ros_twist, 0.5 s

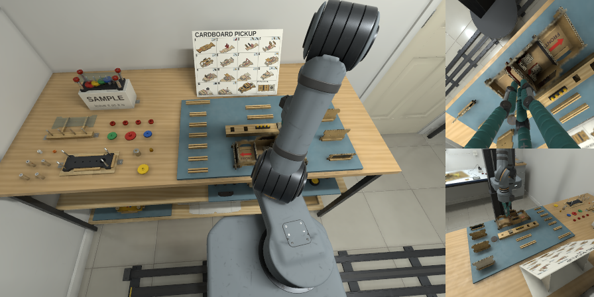R 457 -104 110, 1 1 -100, 0 100 1, 9. Base. Camera 10 165 775, 54 -3 -84, -6 -100 0

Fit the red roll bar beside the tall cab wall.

twist: {linear: {x: 0.000, y: 0.000, z: 0.000}, angular: {x: 0.00, y: 0.00, z: 0.00}}
gripper: {position: 0.016}
cmd_vel: {linear: {x: 0.000, y: 0.000}, angular: {z: 0.000}}
